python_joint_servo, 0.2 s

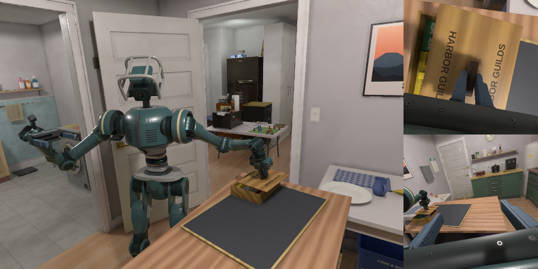R joints 36 43 1 107 -59 76 -40, 441 -192 428, 17 98 -7, 98 -17 3, 110. L joints -53 26 77 114 -142 112 102, -24 626 118, -32 19 -93, 49 87 1, 16. Torso joints 494. Base. Camera 1217 635 685, -93 -26 -26, -26 97 -5
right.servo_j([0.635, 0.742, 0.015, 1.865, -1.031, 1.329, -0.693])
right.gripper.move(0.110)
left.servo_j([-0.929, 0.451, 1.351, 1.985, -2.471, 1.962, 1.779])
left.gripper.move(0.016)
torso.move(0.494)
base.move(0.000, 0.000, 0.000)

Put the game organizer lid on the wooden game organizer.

right.servo_j([0.633, 0.741, 0.015, 1.866, -1.031, 1.329, -0.694])
left.servo_j([-0.938, 0.326, 1.357, 2.102, -2.482, 1.985, 1.807])
left.gripper.move(0.008)
